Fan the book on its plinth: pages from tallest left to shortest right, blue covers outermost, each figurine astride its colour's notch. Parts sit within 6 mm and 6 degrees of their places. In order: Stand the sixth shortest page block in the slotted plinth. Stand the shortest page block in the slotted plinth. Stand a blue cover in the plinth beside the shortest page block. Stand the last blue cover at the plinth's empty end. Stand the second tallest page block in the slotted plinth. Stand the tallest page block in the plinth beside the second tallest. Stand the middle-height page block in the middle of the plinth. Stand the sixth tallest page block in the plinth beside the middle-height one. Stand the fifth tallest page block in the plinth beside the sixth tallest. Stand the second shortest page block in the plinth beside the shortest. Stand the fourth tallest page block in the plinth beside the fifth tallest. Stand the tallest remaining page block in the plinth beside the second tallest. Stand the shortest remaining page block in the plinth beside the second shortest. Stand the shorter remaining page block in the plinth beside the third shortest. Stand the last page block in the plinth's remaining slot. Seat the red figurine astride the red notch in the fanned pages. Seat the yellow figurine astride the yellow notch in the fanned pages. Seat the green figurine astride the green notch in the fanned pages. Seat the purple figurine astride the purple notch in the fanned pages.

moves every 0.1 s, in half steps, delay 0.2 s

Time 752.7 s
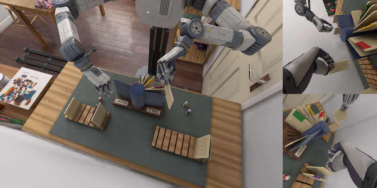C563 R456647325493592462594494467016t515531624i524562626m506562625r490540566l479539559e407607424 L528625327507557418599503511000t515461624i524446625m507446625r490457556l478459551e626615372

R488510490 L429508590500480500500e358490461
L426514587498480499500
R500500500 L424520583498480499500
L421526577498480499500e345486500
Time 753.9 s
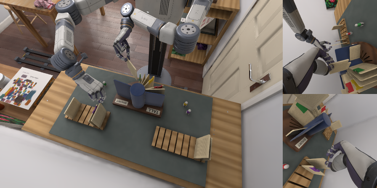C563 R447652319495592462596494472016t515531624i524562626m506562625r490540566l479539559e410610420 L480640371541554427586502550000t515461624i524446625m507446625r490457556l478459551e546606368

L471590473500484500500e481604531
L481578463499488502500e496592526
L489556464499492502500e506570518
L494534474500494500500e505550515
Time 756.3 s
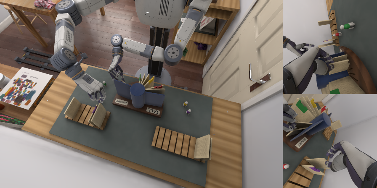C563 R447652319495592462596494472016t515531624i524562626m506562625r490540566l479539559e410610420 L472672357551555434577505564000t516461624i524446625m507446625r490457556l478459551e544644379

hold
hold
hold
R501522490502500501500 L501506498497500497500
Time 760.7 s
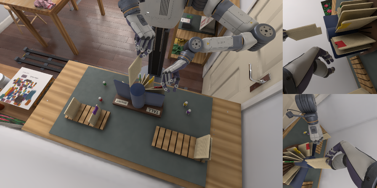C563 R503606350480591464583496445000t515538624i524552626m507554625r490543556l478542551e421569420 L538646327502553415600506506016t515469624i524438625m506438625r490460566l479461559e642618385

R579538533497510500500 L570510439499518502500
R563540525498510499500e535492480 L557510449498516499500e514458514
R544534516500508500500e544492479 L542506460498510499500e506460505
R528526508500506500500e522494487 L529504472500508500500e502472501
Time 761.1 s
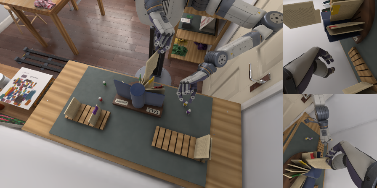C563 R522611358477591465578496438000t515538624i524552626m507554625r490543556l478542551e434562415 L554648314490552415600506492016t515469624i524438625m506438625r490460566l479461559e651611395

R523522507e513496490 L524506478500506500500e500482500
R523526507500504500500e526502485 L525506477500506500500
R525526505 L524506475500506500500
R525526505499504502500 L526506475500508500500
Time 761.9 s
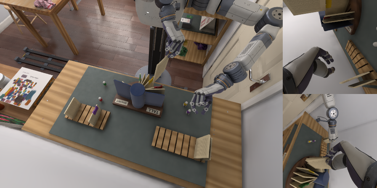C563 R534623362474590466573495432000t515538624i524552626m507554625r490543556l478542551e448562408 L567650301481551416598506481016t515469624i524438625m506438625r490460566l479461559e652609396

R499600483497516500500e534542469 L536520439497518500500e468542467
R475582474497514500500 L523518454497514500500e468542473
R461558472498510499500 L513512472498508499500e476530479
R463536476500508500500 L506504487
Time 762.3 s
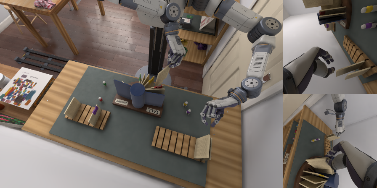C563 R538642361470590468566496425000t515538624i524552626m507554625r490543556l478542551e457570400 L577654288470550419595506469016t515469624i524438625m506438625r490460566l479461559e647618391

R475522486
R490508494499502502500 L502500501500500500500
R498502499
hold
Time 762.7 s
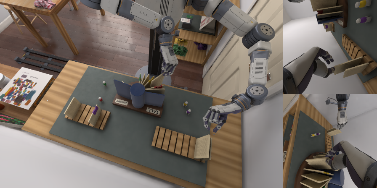C563 R531651356468590470561495421000t515538624i524552626m507554625r490543556l478542551e455575399 L578655284467550420594506465016t515469624i524438625m506438625r490460566l479461559e644622388

hold
hold
R490502497496502502500
R481506492493504502500
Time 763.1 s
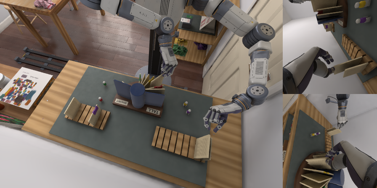C563 R531652356468590469561495421000t515538624i524552626m507554625r490543556l478542551e454575399 L579656284467550420594506465016t515469624i524438625m506438625r490460566l479461559e644622388

R475510489490506502500
R475510489490506502500
R481508492
R487510494496502502500
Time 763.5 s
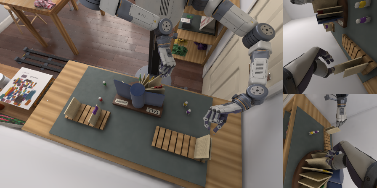C563 R527653355466588467560492420000t515538624i524552626m507554625r490543556l478542551e453576399 L579656284467550420594506465016t515469624i524438625m506438625r490460566l479461559e644622388

R494516498497502500500
R500520500
R505514504
R505506504503500497500
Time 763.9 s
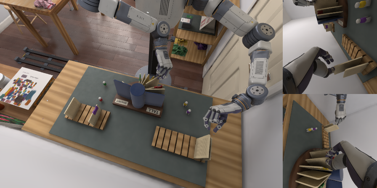C563 R524655353465587464558490419000t515538624i524552626m507554625r490543556l478542551e452578398 L579655284467550420594506465016t515469624i524438625m506438625r490460566l479461559e644622388

R490498494509500489500
R473496482514500480500e446504517
R475496484511500483500
hold
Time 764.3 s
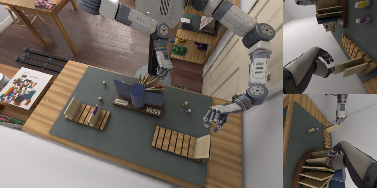C563 R525657353467588466557490419000t515538624i524553626m507554625r490543556l478542551e451580398 L579656284467550420594506465016t515469624i524438625m506438625r490460566l479461559e644622388

R501498498 L500500500
hold
hold
hold
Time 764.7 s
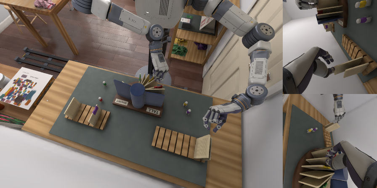C563 R521656351474592471556490418000t515538624i524552626m507554625r490543556l478542551e445580400 L578655284467550420594506465016t515469624i524438625m506438625r490460566l479461559e644622388

hold
hold
R502506501499500502500 L493512481
R502512501497500503500 L485522461500498503500e462530470
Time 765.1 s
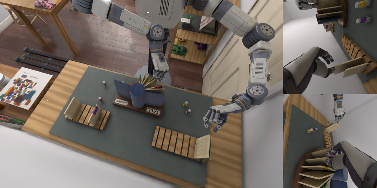C563 R522656351474592471557490418000t515538624i524552626m507554625r490543556l478542551e445580400 L579656284467550420594506465016t515469624i524438625m506438625r490460566l479461559e644622388

R500516500 L482526459e458536469
R498514499 L486520470e468524478
L493508484500500500500e480510486
Le491506495
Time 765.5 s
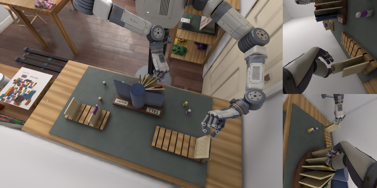C563 R522658351473591470557490418000t515538624i524552626m507554625r490543556l478542551e446581399 L576659279467550420594507466016t515469624i524438625m506438625r490460566l479461559e639626384

hold
Rt503513496i498493498m499494498 Lt500494500i500505500m500505500
Rt501505499i499498499m499498499
Rt500499500i500501500m500501500 Li500506500m500505500
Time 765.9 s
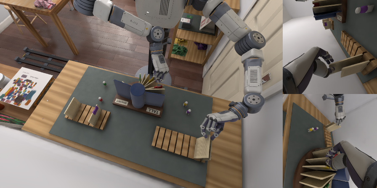C563 R522659351473591470557490418000t515538624i524552626m507554625r490543556l478542551e446582399 L576660277467550420594507466016t515469624i524438625m506438625r490460566l479461559e636628382

Rt500497500i500504500m500503500 Lt500495500i499506500m500505500
Rt500495499i500506500m501505499 Lt500495500i499506500m500505500
Ri500504500 Li500506500m500505500
Rt500499500i500505500m500503500r500498502l500499501 Lt500496499i500503499m500502499
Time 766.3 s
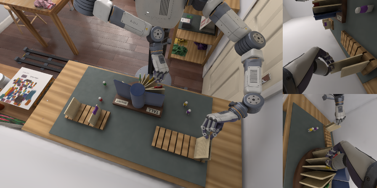C563 R522659351473591470557490418004t515536624i524555626m507556625r490543556l478542551e446582399 L575660277467550420594507466004t515463625i524444626m506444626r490460566l479461559e636628382

Rt500500501m499502501r500499504l500499503 Lt501488495i499505497m500504497r500499498l500500498
Rt500500501r500497505 Lt502481492i497508495m499506495r500500497
Rr500499506l501499506 Lt502480492i497508495m499507496l500500497
Rl501500503 Li497510496m499508496r500500497
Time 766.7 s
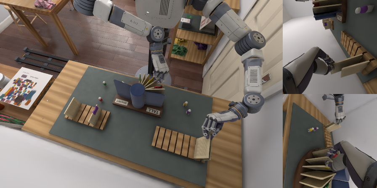C563 R522659351473591470557490418012t515533624i524560626m507560625r490541557l478541552e446582399 L575660277467550420594507466001t515463625i524447627m506446625r490460566l479461559e636628382

R503492503r500500504l500500503 L502492501r500500497l501499498
R505482507l500500502 L502484501i498511496r500500497l501499498
R511466512r500500502 L503470500r500500497l501499498
R508456512500498500500t500498500i500501499m500502500r500500502 L502460501
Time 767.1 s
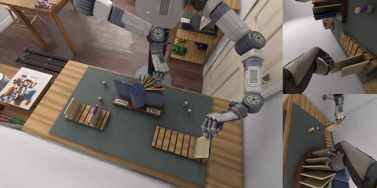C563 R522659351473591470557490418013t515533624i524561626m506561625r490540563l478540557e446581399 L576660277467550420594507466000t515461624i523446626m506446625r490460562l479460556e636628382

R482450503502490501500r500500501 L501446511500504500500r500499497l500500498
R447452492502482501500i500501500l501499501e435468542 L502438528499510502500
R417460477500478500500e412474557 L503434552497516500500l499500498
R401472471500476500500 L503436574497522500500e546468536
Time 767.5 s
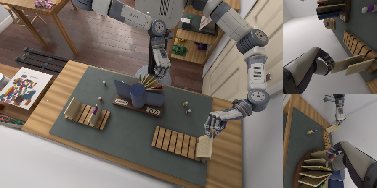C563 R522651353473591470559491420015t515532624i524562625m506562625r490540566l478540559e444577402 L576652277466550420593507465000t515461624i524446626m506446625r491460559l479459554e638625383

R395482466502478501500 L506450592497524500500r499499499l500499499
R395486463502478501500 L508468601497526500500
R396494462503480500500 L509488607499526502500
R396498462502480501500 L509498607499524502500r500499499l500499499
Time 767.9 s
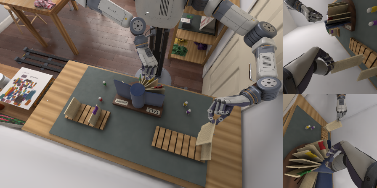C563 R504644348478591466571491430016t515531624i524562626m506562625r490540566l479539559e427573413 L576640291456548424588507453000t515461624i524446626m506446625r490459557l478459552e646619390

R396506462502480501500e459502542 L506506607499524502500
R398514463500478500500 L505510609497524500500
R398522463500478500500 L505512609498524499500
R398532466502480501500 L503514608498524499500
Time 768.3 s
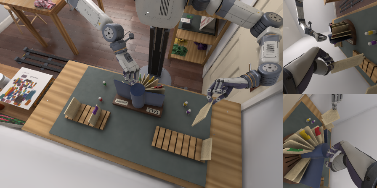C563 R483644340482592465580492440016t515531624i524562626m506562625r490540566l479539559e416574423 L577638313444547432579506439000t515461624i524446626m506446625r490458556l478458551e656616402

R401538466502480501500 L500516608499526502500
R404542465502478501500 L496518607499526502500
R405546464500478503500 L490518604499526502500
R409548465499478502500e495572493 L484520599499526502500
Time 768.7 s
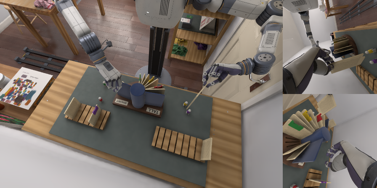C563 R463650332488592463587492452016t515531624i524562626m506562625r490540566l479539559e406587428 L577641335434546441568505427000t515461624i524446626m506446625r490458556l478458551e662608415

R422548468500480500500e506560484 L484518581499524502500
R439546469500482500500e514548478 L485514558500518500500
R460538476500486503500 L491508532500510500500
R475528484500490503500
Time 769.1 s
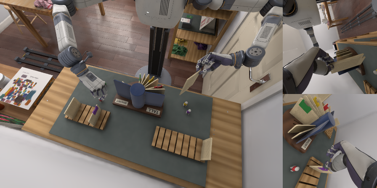C563 R445659325493592462593493465016t515531624i524562626m506562625r490540566l479539559e405603427 L574644355424545453555504416000t515461624i524446626m506446625r490458556l478458551e665602422

R488512492
hold
hold
R500500500
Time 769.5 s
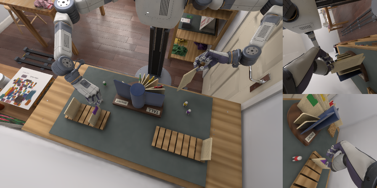C563 R439665322495593462596493472016t515531624i524562626m506562625r490540566l479539559e408608423 L573646360422545456551504414000t515461624i524447626m506446625r490458556l478458551e665601423

hold
hold
L476502498500504500500
L451506495499510502500
L427508493499514502500
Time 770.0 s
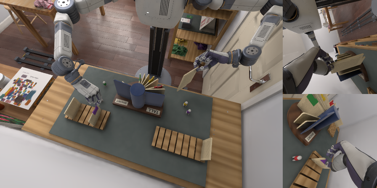C563 R439665322495592462596494472016t515531624i524562626m506562625r490540566l479539559e408608423 L573646360422545456551504414000t515461624i524447626m506446625r490458556l478458551e665602423

L417510490499516502500
L411512485500514503500e463558424
L413516479500512503500
L423518477499508502500
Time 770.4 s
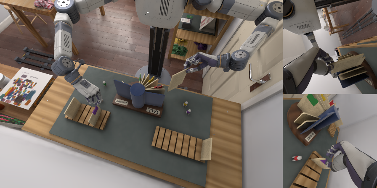C563 R439665322495592462596494472016t515531624i524562626m506562625r490540566l479539559e408608423 L558647358418544464542504409000t515461624i524447626m506446625r490458556l478458551e661611412

L434520478500504500500e457552448
L452516483500502500500
L468510488
L487504494
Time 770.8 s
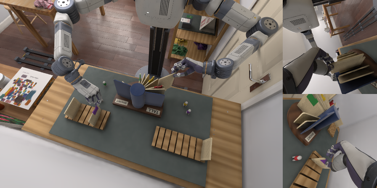C563 R439665322495592462596494472016t515531624i524562626m506562625r490540566l479539559e408608423 L543651354416543468537505407000t515461624i524447626m506446625r490458556l478458551e653622399

L496500499
hold
hold
L488502495499500502500e491516495
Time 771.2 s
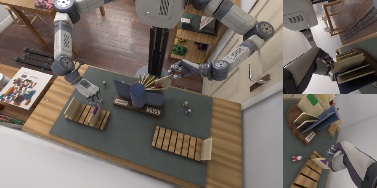C563 R439665322495592462596494472016t515531624i524562626m506562625r490540566l479539559e408608423 L540652352415543468537504407000t515461624i524447626m506446625r490458556l478458551e649625396

L477506491498500506500e482532490
L463508487496500507500e473542485
L462508483496498507500t503482493i497511495r500499500e470542485
L465506486496498507500
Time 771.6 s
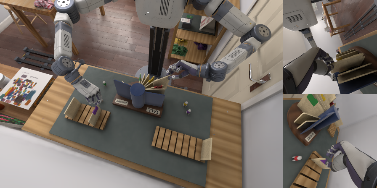C563 R439665322495592462596494472016t515531624i524562626m506562625r490540566l479539559e408608423 L537652351414541468537504407000t515461624i524447626m506446625r490458556l478458551e648628394

L472506490498498506500
L482506493
L488508495499500502500
L494514498
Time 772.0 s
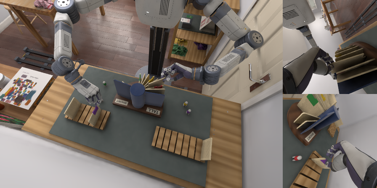C563 R439665322495592462596494472016t515531624i524562626m506562625r490540566l479539559e408608423 L530653348413537466538504407000t515461624i524447625m506446625r490457556l478458551e643635392

L500520500e496518505
L506516502e499520510
L507506501503500497500e500510506
L491496495506500487500
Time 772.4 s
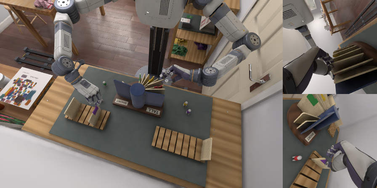C563 R439665322495592462596494472016t515531624i524562626m506562625r490540566l479539559e408608423 L529657348413536466537504407000t515461624i524447625m506446625r490457556l478458551e641637391

L475492486508500478500
L475494489507500482500
hold
hold
